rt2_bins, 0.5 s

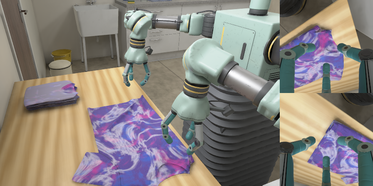R 452 -160 100, 11 0 -99, 1 100 0, 54, tips 0 -35 146, 30 18 147, -30 17 146. L 455 244 100, 11 0 -99, 0 100 0, 54, tips 0 35 147, 30 -18 147, -30 -18 147. Base. Camera 731 632 509, -31 -82 -49, -93 36 0

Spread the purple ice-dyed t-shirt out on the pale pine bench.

0 142 128 134 129 136 128 158 128 128 128 128 128 128 128 128 128 141 128 134 127 136 128 157 128 128 128 128 128 128 128 128 128 128 128 128
